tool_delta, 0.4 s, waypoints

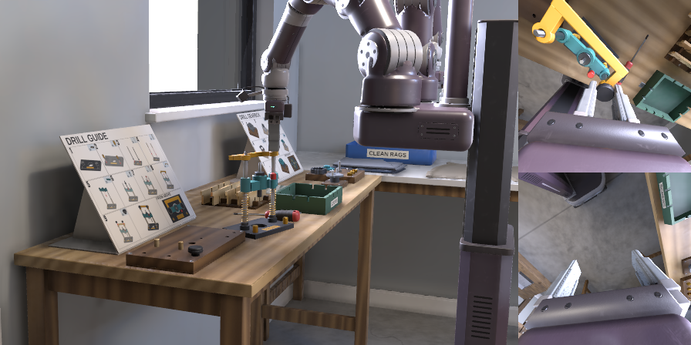R 498 102 1938, 0 100 0, -81 0 58, 94. L 43 188 1741, 0 100 0, 6 0 100, 30. Base. Camera 407, 0 15 99, 100 -2 0

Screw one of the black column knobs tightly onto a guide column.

R500500500 L499500501500500587512 B500500500
